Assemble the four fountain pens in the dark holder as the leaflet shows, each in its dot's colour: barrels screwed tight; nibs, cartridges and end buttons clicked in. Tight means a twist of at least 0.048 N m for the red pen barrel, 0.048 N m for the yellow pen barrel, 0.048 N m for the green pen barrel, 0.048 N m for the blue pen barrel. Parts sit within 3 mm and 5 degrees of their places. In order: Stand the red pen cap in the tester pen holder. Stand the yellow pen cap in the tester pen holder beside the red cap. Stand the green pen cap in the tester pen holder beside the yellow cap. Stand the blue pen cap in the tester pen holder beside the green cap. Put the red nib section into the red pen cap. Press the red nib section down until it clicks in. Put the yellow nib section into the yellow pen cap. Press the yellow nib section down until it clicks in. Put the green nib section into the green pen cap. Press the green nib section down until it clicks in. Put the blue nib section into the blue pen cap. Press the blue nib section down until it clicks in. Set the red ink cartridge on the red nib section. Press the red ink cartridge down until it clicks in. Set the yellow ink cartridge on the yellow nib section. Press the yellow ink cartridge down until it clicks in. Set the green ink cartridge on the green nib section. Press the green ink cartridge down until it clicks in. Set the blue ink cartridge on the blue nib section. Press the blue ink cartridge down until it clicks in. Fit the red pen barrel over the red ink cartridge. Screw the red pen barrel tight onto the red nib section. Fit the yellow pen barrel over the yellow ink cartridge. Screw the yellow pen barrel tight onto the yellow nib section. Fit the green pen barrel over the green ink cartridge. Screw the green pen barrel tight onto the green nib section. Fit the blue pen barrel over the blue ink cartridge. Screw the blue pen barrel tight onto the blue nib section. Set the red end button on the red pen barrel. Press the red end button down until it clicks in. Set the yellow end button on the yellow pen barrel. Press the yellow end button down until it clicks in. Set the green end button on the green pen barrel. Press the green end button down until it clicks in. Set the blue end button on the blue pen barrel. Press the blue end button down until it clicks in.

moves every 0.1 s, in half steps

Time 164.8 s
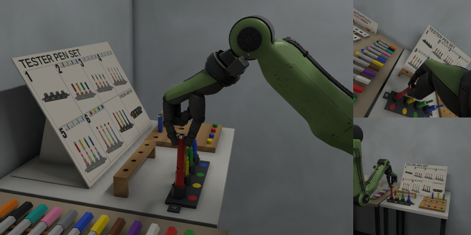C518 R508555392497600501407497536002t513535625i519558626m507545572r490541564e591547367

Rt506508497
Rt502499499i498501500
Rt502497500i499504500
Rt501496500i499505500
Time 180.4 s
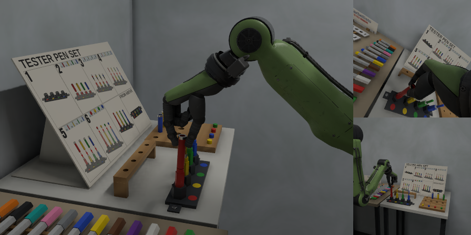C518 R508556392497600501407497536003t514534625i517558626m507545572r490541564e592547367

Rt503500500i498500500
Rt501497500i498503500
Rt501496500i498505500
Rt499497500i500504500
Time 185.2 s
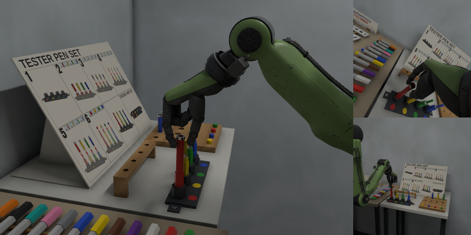C518 R508556392497600501407497536003t504534625i527558626m507545572r490541564e592547367

Rt507509499i496491498
Rt507509499i495491498
Rt507504499i497494498
Ri497495498
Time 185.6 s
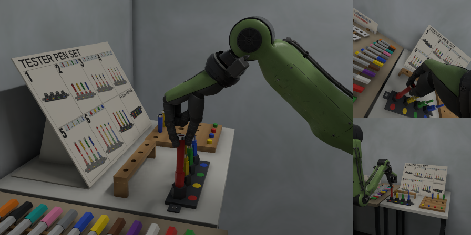C518 R508556392497600501407497536000t507538625i524554626m507545572r490541564e592547367

Rt508504499i497495498
Rt508505498i496495497
Rt508506498i496494497
Rt508507497i496493497
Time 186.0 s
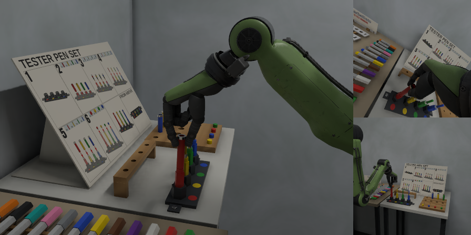C518 R508556392497600501407497536001t511535625i521557626m507545572r490541564e592547367

Ri496493498
Rt507508498
hold
Rt502498500i499502500
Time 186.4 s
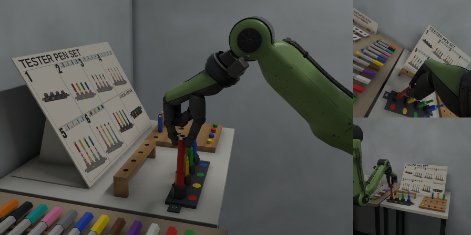C518 R508556392497600501407497536003t517534625i516558626m507545572r490541564e592547367

Rt501495500i499505500
Rt500496500i500504500
Rt495498500i504502500
Rt490501500i509499500
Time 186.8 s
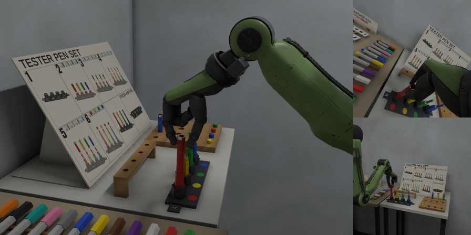C518 R508556392497600501407497536009t516530625i517562626m507545572r490541564e592547367

Rt487504500i511496500
Rt492506499i508494499
Rt498507500i502493499
Rt505509499i497492498
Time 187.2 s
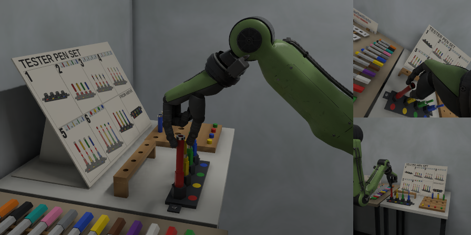C518 R508556392497600501407497536000t504535625i527556626m507545572r490541564e592547367

Rt507509499i495491498
Rt507505499i496494498
Rt507504499
Ri497495498
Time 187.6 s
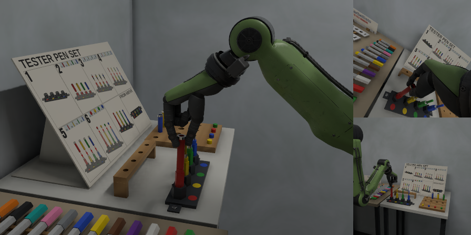C518 R508556392497600501407497536000t508537625i524555626m507545572r490541564e592547367

Rt508506499i497495498
Rt508506498i496495498
Rt509506498i496494498
Ri496493497
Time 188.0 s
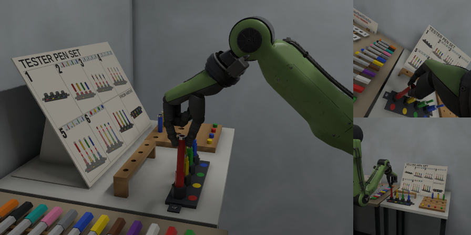C518 R508556392497600501407497536001t511535625i520557626m507545572r490541564e592547367

Rt507508497i497492497
Rt506509497
Rt503499500i499501500
Rt502496500i499504500
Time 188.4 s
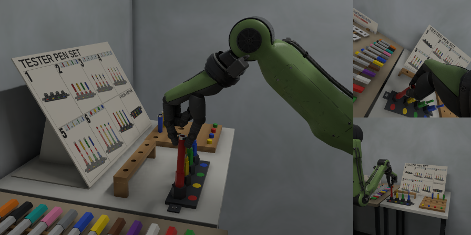C518 R508556392497600501407497536003t516533625i516558626m507545572r490541564e592547367

Rt501496500i499505500
Rt497497500i502503500
Rt492500500i508501500
Rt488503500i511497500
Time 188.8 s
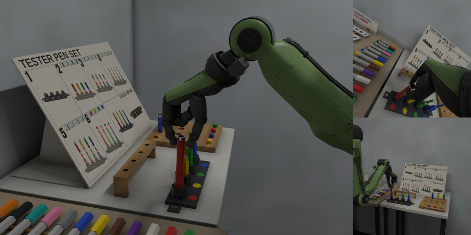C518 R508556392497600501407497536009t514530625i519562626m507545572r490541564e592547367

Rt489505500i510495500
Rt495507499i504494499
Rt502508499i498492498
Rt507510499i495490498
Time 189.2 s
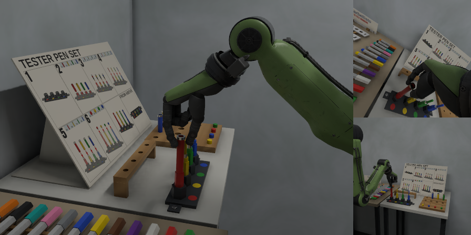C518 R508556392497600501407497536000t505537624i527555625m507545572r490541564e592547367

Rt508506500i496493499
hold
Rt507504499i497495498
Rt507505498i496494497
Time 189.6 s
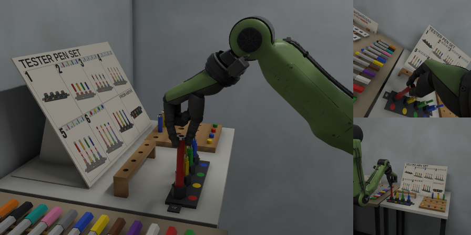C518 R508556392497600502407497536000t508537625i524555626m507545572r490541564e592547367

Rt508505498i496494497
Rt509506498i496494497
Rt509507498i496494498
Rt509507498i496493498
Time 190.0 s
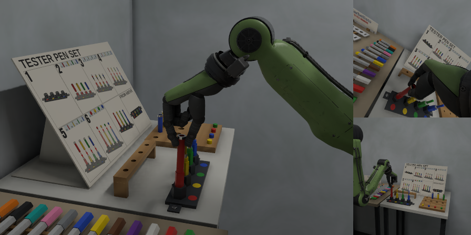C518 R508556392497600501407497536000t511535624i519557626m507545572r490541564e592547367

hold
Rt503498500i498502500
Rt500494500i499505500
Rt500492500i499507500
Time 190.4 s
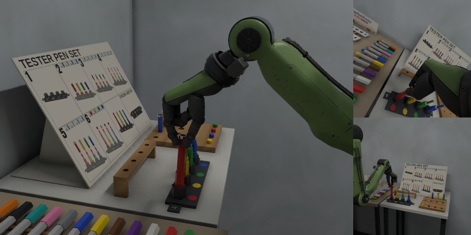C518 R508556392497600501407497536002t518535624i516558626m507545572r490541564e592547367

Rt498494500i500505500
Rt493498500i505502500
Rt489502500i510498500
R500500500t488505500i511496500
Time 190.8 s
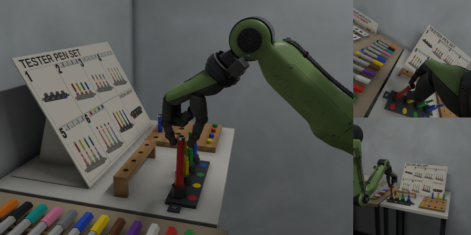C518 R508556392497600501407497536008t511530624i521562626m507545572r490541564e592547367

Rt493506500i507494500
Rt500507500i501493499
Rt505509499i496491498
Rt507509499i495491498
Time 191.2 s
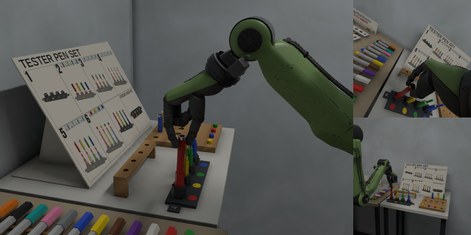C518 R508556393497600502407497536000t506537624i526554625m507545572r490541564e592547367

Rt507505500i496494499
Ri497495498
Rt507505499i496495498
Rt508505498i496495497
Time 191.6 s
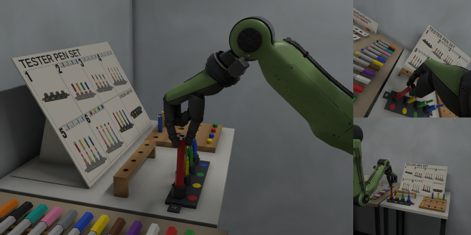C518 R508556393497600502407497536000t507537625i523555626m507545572r490541564e592547367

Rt509505498i496494497
Rt510506498i496494497
Rt509507498i496494498
Rt508508498
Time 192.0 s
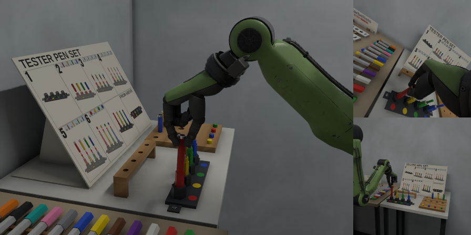C518 R508556392497600501407497536000t515536624i518556626m507545572r490541564e592547367

Rt505507498
Rt500503499i500496499
Rt499496500i499503500
Rt499491501i499508501
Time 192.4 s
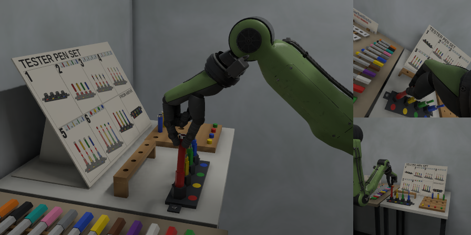C518 R508556392497600501407497536000t518536624i516557626m507545572r490541564e592547367

hold
hold
Rt499497500
hold
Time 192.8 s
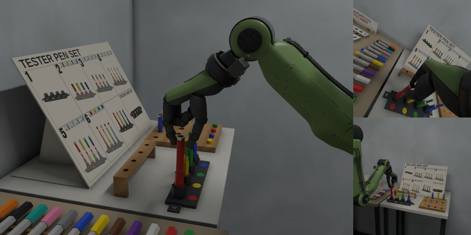C518 R508556393497600501407497536009t517529625i515563626m507545572r490541564e592547367

Rt500501500
Rt499501500i500501499m500499501
Rt498501500i500502500m499499503r500499502
Ri500501499m499500502
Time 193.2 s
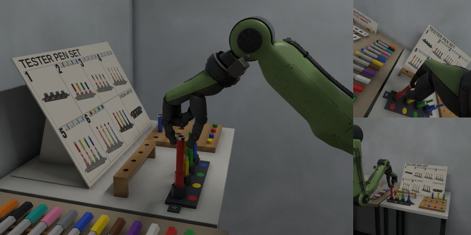C518 R508556393497600502407497536009t516530625i516564626m506544574r490541565e592547367

Rt499506500i501493500m500500501
Ri500493500
Rt500506500i500494500
Rt500503499i500496499
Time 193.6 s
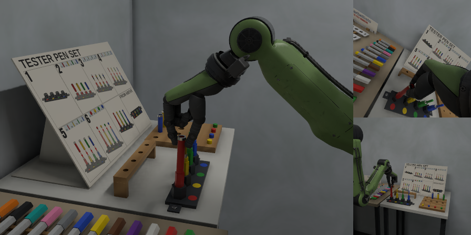C518 R508556393497600502407497536003t515534625i515559627m507544574r490540566e592547367

Rt500507497i501492497m500500498r500500498
Rt501508497i502491497m500500497r500500497
Rt501510497i502491497m500500497r500500497
Rm500500497r500500497
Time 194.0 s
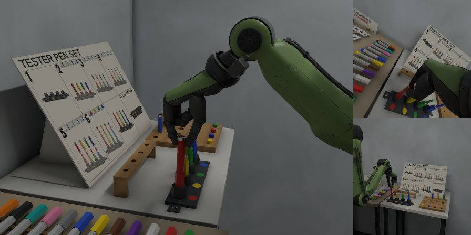C518 R508556393497600502407497536002t515534624i516558626m507544571r490540563e592547367

Rm500500497r500500497
Rm500500497r500500497
hold
Rt501509498m500500497r500501498
hold
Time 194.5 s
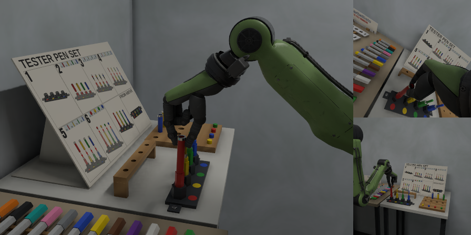C518 R508556393497600502407497536002t515534624i516558626m507544567r490541560e592547367

hold
Rm500500498r500501498
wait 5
Rt501505499i501495499m500500501r500500501
Rt500497500i500503500m500500502r500500502
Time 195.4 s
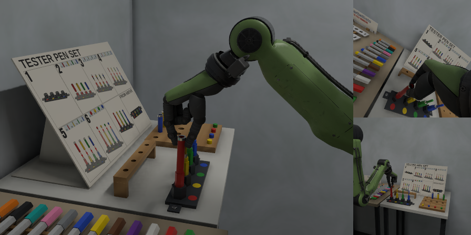C518 R508556393497600502407497536002t516534625i517559626m507544565r490542557e592547367

Rt499495500i501504500m500500503r500499503
Rt495497500i504503500m500500503
Rt491501500i508500500r500499502
Rt489505500i510496500m500500502
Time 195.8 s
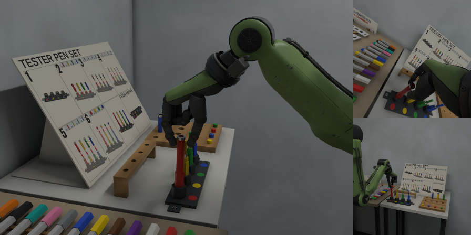C518 R508556393497600502407497536006t509531625i523561626m507544568r490541560e592547367

Rt492506500i507494500r500500502
Rt498507499i502493499m500500502
Rt505508499i497492498
Rt508509499i495491498
